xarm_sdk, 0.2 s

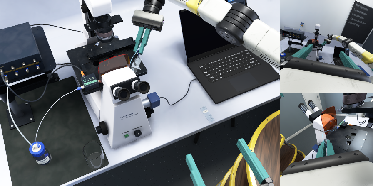R 760 -183 1026, -2 88 -47, 100 2 0, 8. L 427 216 1213, 60 -79 -9, -80 -61 4, 110. Camera 492 513 1791, 21 -55 -81, -93 -36 0
right.set_servo_cartesian([760.2, -182.8, 1026.4, 179.7, -62.1, 91.5])
right.set_gripper_position(64)
left.set_servo_cartesian([427.1, 215.6, 1212.6, 158.4, -84.2, -31.3])
left.set_gripper_position(850)

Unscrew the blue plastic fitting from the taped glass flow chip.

right.set_servo_cartesian([764.6, -178.7, 1027.4, 179.8, -62.1, 86.6])
right.set_gripper_position(42)
left.set_servo_cartesian([427.2, 215.3, 1212.6, 158.7, -84.2, -31.5])
